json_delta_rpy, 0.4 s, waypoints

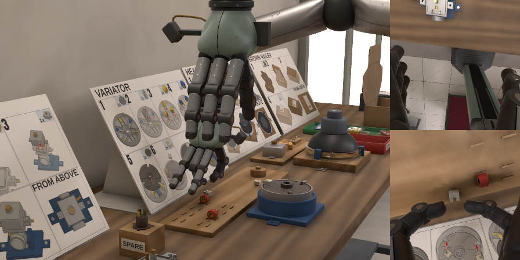R 645 -202 905, 1 6 -100, 19 98 6, 22, tips 0 -21 129, 23 94 136, 0 19 131, -23 101 131. L 414 254 1152, 0 0 -100, 0 -100 0, 126, tips 0 76 145, 23 -74 147, 0 -74 147, -23 -74 147. Base. Camera 110 1018 1309, 41 -89 -21, -91 -42 0

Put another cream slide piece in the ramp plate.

{"right": {"position": {"x": 0.4, "y": 1.7, "z": -29.4}, "rotation": {"roll": -0.3, "pitch": -0.5, "yaw": 0.5}, "thumb": {"thumb_x": 0.0, "thumb_y": 0.1, "thumb_z": 0.0}, "index": {"index_x": 0.0, "index_y": 4.4, "index_z": -4.2}, "middle": {"middle_x": 0.0, "middle_y": -0.6, "middle_z": -0.1}, "ring": {"ring_x": 0.0, "ring_y": 1.6, "ring_z": -1.5}}}
